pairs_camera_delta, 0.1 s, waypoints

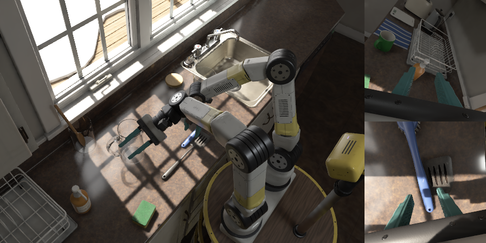R 46 45 1527, -7 61 79, 78 52 -34, 51. L -200 105 1162, -77 63 7, -63 -77 8, 43. Camera 1294, 7 -62 -79

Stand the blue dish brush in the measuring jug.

R: position x=-1 y=+13 z=+16 rotation rx=-0.2 ry=+0.4 rz=+0.0 | L: position x=-1 y=+0 z=+0 rotation rx=-0.3 ry=-0.1 rz=+0.4
